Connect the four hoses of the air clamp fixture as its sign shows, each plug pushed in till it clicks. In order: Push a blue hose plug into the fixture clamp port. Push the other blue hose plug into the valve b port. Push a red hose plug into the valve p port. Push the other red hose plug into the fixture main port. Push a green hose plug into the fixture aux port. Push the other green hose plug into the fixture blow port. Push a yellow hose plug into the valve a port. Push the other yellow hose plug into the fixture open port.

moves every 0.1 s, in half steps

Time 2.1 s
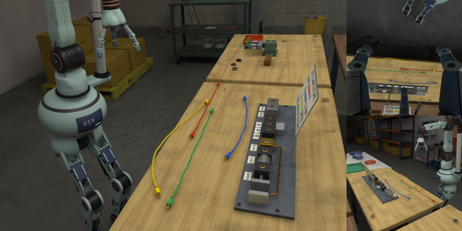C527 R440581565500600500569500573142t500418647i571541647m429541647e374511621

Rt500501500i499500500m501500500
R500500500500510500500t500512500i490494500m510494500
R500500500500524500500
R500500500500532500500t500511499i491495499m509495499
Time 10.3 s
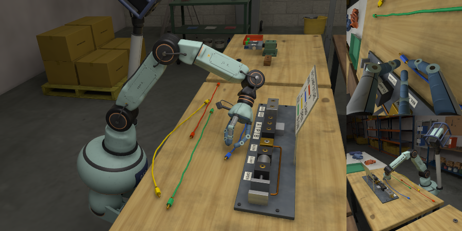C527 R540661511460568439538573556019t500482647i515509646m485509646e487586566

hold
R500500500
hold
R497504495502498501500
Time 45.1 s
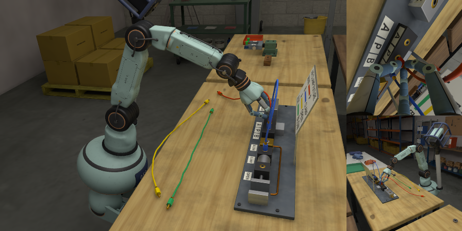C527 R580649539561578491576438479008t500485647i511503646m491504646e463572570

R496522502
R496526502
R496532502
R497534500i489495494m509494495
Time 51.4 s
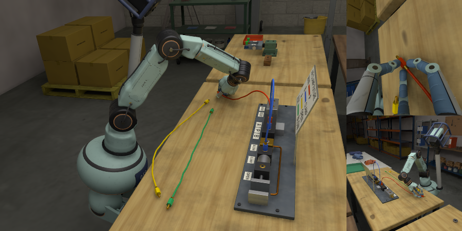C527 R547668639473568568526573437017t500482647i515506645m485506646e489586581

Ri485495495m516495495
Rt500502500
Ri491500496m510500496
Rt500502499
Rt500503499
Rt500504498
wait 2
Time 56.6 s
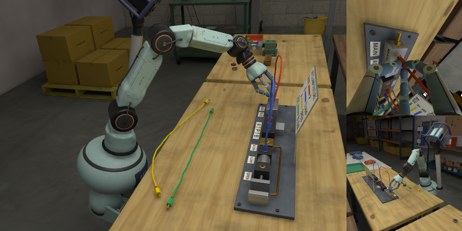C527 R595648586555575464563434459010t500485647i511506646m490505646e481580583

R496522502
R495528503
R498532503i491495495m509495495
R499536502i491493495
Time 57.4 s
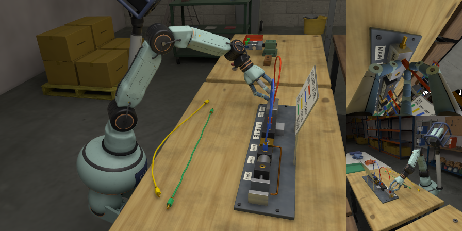C527 R593652587557574464562433460019t500484647i511515647m491515646e480580583

hold
R507518495
R509504495
R511494493
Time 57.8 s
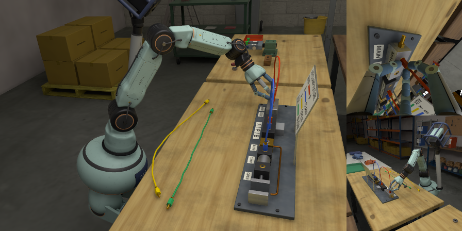C527 R594651587556575464563434459013t500484647i512509646m491509646e481580583

R509488495
R505492497i490497496m509498497
Ri491501497m508502497
R500496500
hold
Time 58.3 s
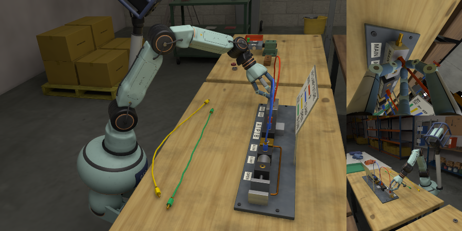C527 R595649586555576464564435459010t500484647i512505646m491505646e481581583

Rt500498500i504504501m493505501
Ri505505501m492506501
Rt500498500i506506501m491506501
R489494507i503503500m496502500
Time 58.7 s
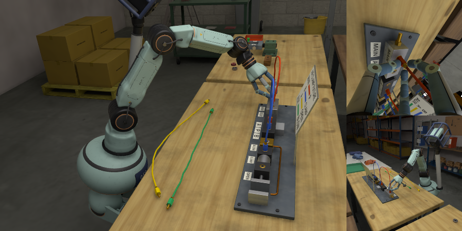C527 R595649586555576464563434459020t500483647i515509647m484509647e481580583

R476486514i501500500m499500500
R454476519506504502500i499499500m501499500
R437472521516510505500
R428474517528518510500m501499500
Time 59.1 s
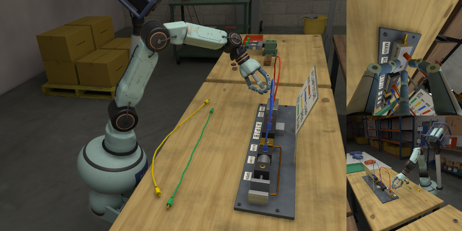C527 R586644590553578467563438453021t500482647i516509647m483510647e474576582

R427480508537524514500
R430486498542528518500
R434492493545530518500
R439496490543528517500
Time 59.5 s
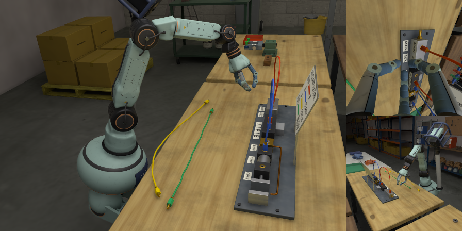C527 R570641591538591483556463426020t500482647i516509647m484509647e464572577

R442498487543528517500
R444500483543528517500
R445502482543528517500
R447504480542528518500
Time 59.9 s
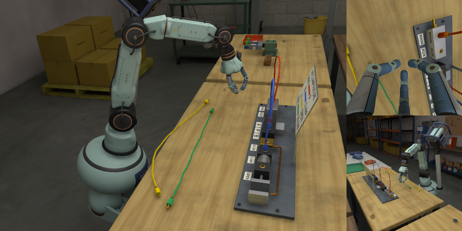C527 R557642588526596507541496409020t500482647i516509647m484509647e456569574

R448504479542528518500
R448506479542528515500
R444510481543528517500
R444514481543528517500
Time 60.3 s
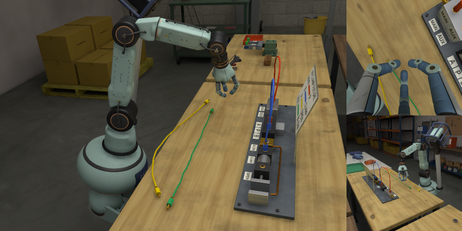C527 R545643584518592533520530407020t500482647i516509647m484509647e449568574

R445518482542528515500
R443528485542528515500
R443538491543526517500
R454554499542526515500
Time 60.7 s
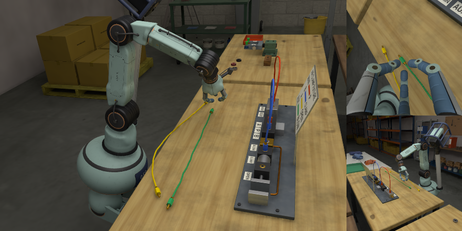C527 R532649582518580558496559420020t500482647i516509647m484509647e447567576

R468566508537526514500
R485562516525516510500
R498552516511506506500
R501530511503502502500
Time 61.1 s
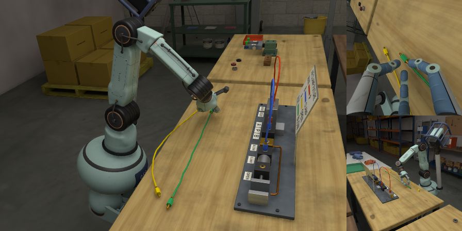C527 R528661585521568570481573434020t500482647i516509647m484509647e453569573

hold
R500500500
hold
R502502501
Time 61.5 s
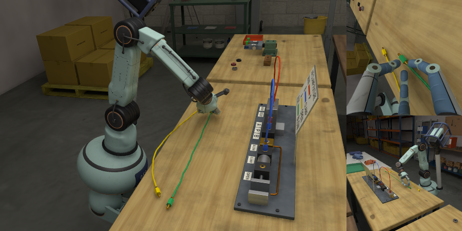C527 R529662585521568570481573435020t500482647i516509647m484509647e453569573

R501504511
R502510520
R501516521
R501520518
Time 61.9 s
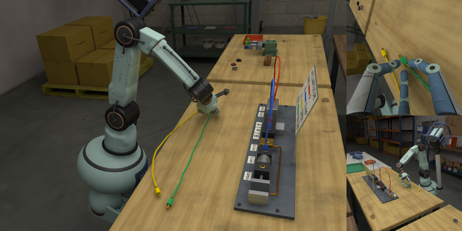C527 R529665589521568570481573435020t500482647i516509647m484509647e454569573

R501520511
R502518504
R500512500
hold
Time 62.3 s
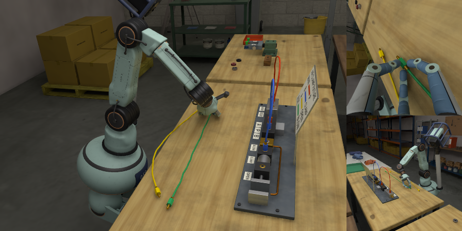C527 R529668590521568570481573435018t500482647i515506646m484506646e455570572

Rm500503501
Ri501504501m500504501
Rt500502500i490497499m510497499
Ri484495494m516495494
hold
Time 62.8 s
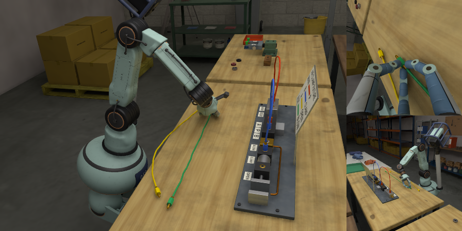C527 R529668590521568570481573435009t500484647i510503645m490503646e455570572

Ri490498496m510498496
Rt500501500i491499496m510499496
Rt500502500
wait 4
R506474499492502501500
R511450499483506499500
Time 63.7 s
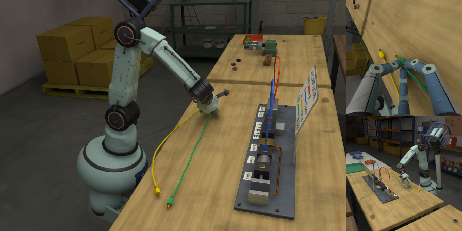C527 R530665590522571567480570432009t500485647i510503646m490504646e453569573

R514438501468510498500
R520436501457514496500
R523438500452514490500
R524444499452510487500
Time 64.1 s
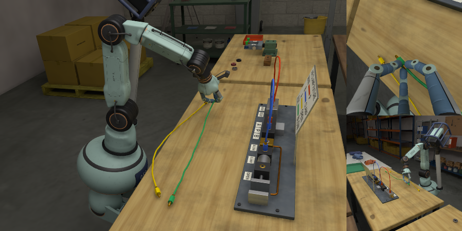C527 R534652589531587539476547415009t500485647i510504646m490504646e437566577

R527452498452506487500
R531458497450504486500
R531464497451498484500
R534466496450494486500
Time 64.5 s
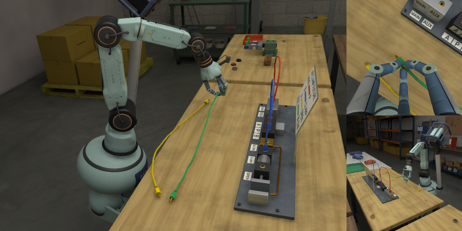C527 R541643588541591506479516403009t500485647i510504646m490504646e432566571

R538472494450488488500
R539476493452484490500
R540480491452480493500
R542482492454476494500
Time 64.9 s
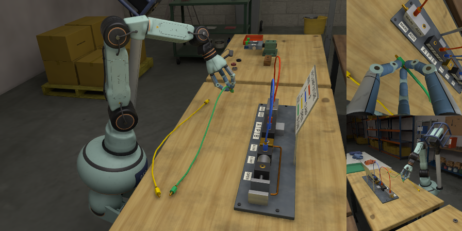C527 R550637586549585480492481402009t500485647i510504646m490504646e439567569

R545488492454472497500
R543490491456470501500
R543492491460466502500
R543494488463464504500
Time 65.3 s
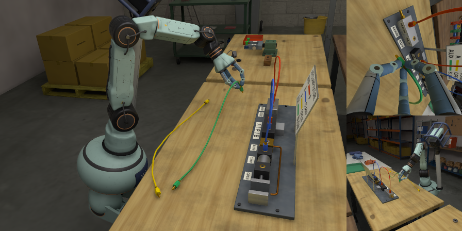C527 R560635583555577467515452414009t500485647i510504646m490504646e447568572

R544496487465464505500
R547500486465462505500
R548504485467460507500
R548504485470460509500
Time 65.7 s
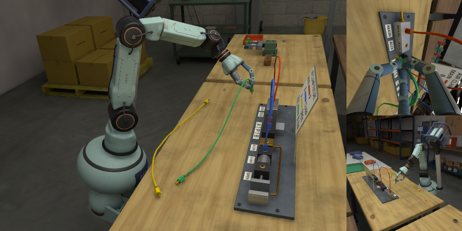C527 R571635580561571465540434437009t500485647i510504646m490504646e453569574

R553508481471458510500
R556514481474458513500
R560520476477460513500
R561526475478464511500
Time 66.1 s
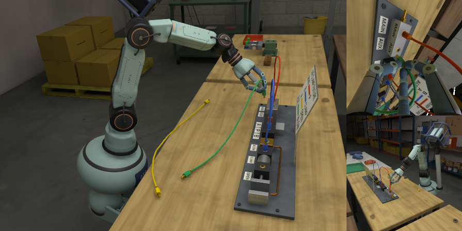C527 R584639576565571471562429466009t500485647i510504646m490504646e461571576

R554528477487478507500
R541524481
R522514489
hold
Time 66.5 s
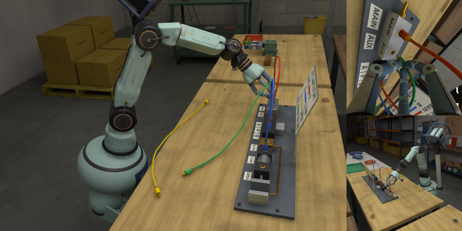C527 R591643572565571472566430473008t500485647i510504646m490504646e469574576

hold
hold
hold
hold
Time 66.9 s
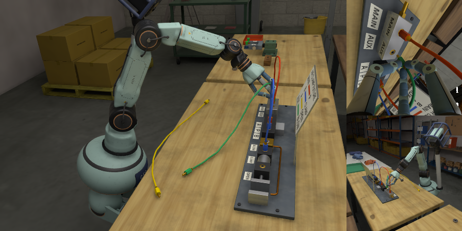C527 R591643573565571472565429473008t500485647i510504646m490504646e469574576

R500504500499500507500
R502508501500500516500
R502508501502500517500
R499510502502500517500
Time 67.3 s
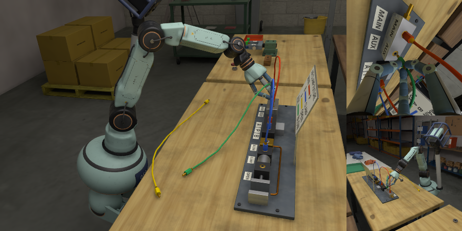C527 R591644573557577473572437472008t500486647i510504646m490504646e471575577

R499508502501500511500
R502506501
R500506500
R500510500
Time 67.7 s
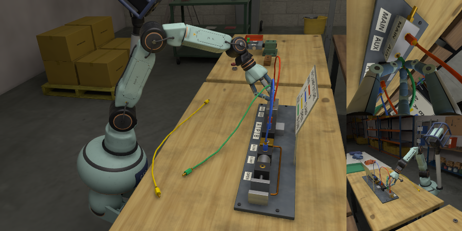C527 R591646573555579473574439472008t500486647i510504646m490504646e473576577

R500512500
R500514500
hold
hold
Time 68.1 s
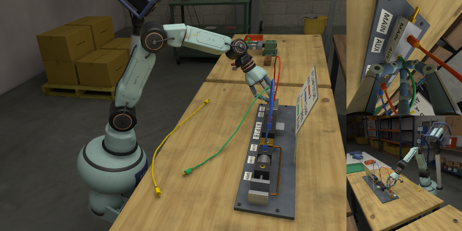C527 R591648573555579473574439472008t500486647i510504646m490504646e474576577

hold
hold
R500512500
R497520500
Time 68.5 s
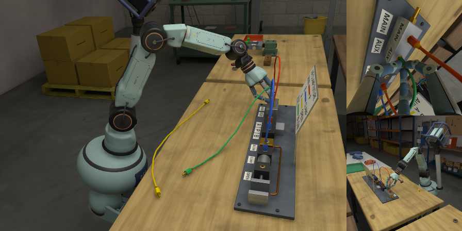C527 R591649573555579473574439472009t500486647i510505646m490505646e474576577

R496526502t500499500
R496532502i491495496
R497536500i491494495m510495495
R496538502i492494496m510494495
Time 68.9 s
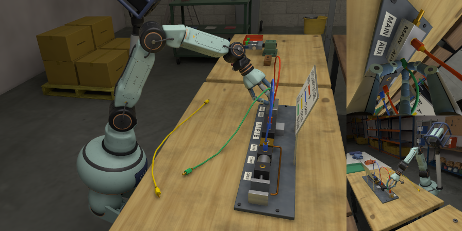C527 R589651574557578473573437473014t500485647i510511646m489511647e473576577

hold
hold
R504532498
hold
R504530498
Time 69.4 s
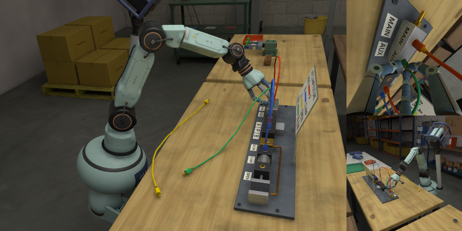C527 R589651574557577473573437473016t500485647i509514646m489513647e473576577

R507520498
R509508495
R512496494
R509490495
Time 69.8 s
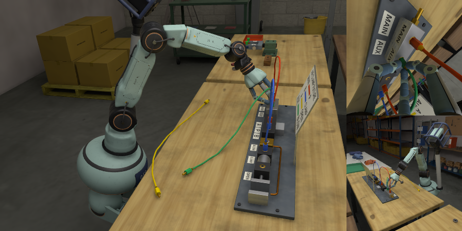C527 R591650573555579473574439472010t500485647i510506645m489505646e474576577

R505490497i492497497m510497496
Ri491501497m509501497
hold
hold
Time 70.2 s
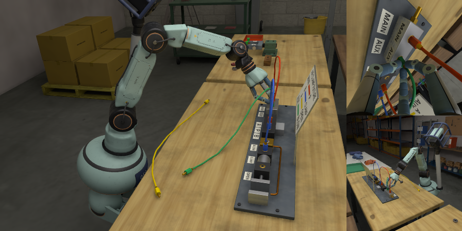C527 R591649573555579473574439472009t500485647i510504646m490503646e474577577

Rt500497500i506506501m494507501
R499496502i507507501m493508501
R491492505i508508501m492508501
R477488510i504503501
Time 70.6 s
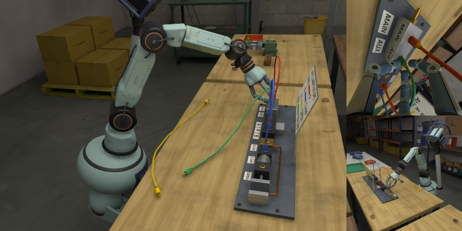C527 R590648573555579473574439472023t500482647i517511647m483511647e473576577

R459476516i500499500m499500500
R442464518499498504500m502498500
R427450508499492514500
R417440495498486524500
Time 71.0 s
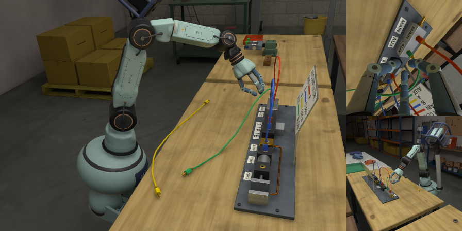C527 R576639576551582474579444476021t500482647i516509647m484510647e463572576

R415434478495482532500
R419432461494480536500
R424440442494478539500
R428452430495478542500
